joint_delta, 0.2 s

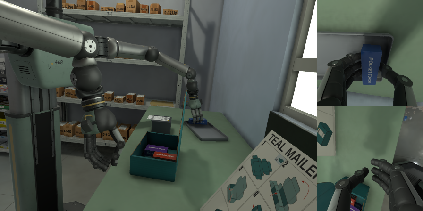R joints 101 49 -108 123 -72 -18 -48, 517 -220 939, 34 -1 -94, -82 -50 -29, 5, tips 0 -12 145, 23 11 146, 0 10 146, -23 10 147. L joints 94 66 -121 62 -54 7 33, 556 653 843, 19 12 -98, -53 85 0, 34, tips 0 27 145, 23 -26 147, 0 -25 147, -23 -25 147. Torso joints 742. Base. Camera 819 -613 1218, -38 89 -23, 91 41 7

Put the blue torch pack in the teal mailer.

R499501500500501499499501t500500500i500500500m500500500r500500500 L562515501526440493493485t500487496i500506498m500508498r500507498 T501 B500500500
